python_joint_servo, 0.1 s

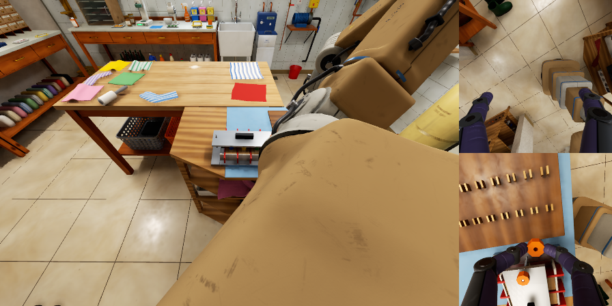R joints 28 137 -83 125 -34 12 -19, 42 -586 126, 0 -1 -100, -30 96 -1, 21, tips 0 -19 146, 0 19 146. L joints -18 147 36 110 -69 49 -122, 330 336 340, 0 0 -100, 0 -100 0, 126, tips 0 75 146, 0 -74 147. Torso joints 580. Base. Head -60 50. Camera 52 -68 565, 32 -55 -77, -87 -50 0
right.servo_j([0.495, 2.386, -1.444, 2.179, -0.588, 0.211, -0.335])
right.gripper.move(0.021)
right.move_thumb(0.000, -0.019, 0.146)
right.move_index(0.000, 0.019, 0.146)
left.servo_j([-0.319, 2.559, 0.626, 1.922, -1.211, 0.861, -2.133])
left.gripper.move(0.126)
left.move_thumb(0.000, 0.075, 0.146)
left.move_index(0.000, -0.074, 0.147)
torso.move(0.580)
base.move(0.000, 0.000, 0.000)
head.move(-1.045, 0.874)

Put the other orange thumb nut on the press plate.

right.servo_j([0.419, 2.417, -1.269, 2.179, -0.628, 0.307, -0.490])
right.gripper.move(0.006)
right.move_thumb(0.000, -0.009, 0.142)
right.move_index(0.000, 0.004, 0.140)
left.servo_j([-0.320, 2.560, 0.626, 1.920, -1.211, 0.862, -2.134])
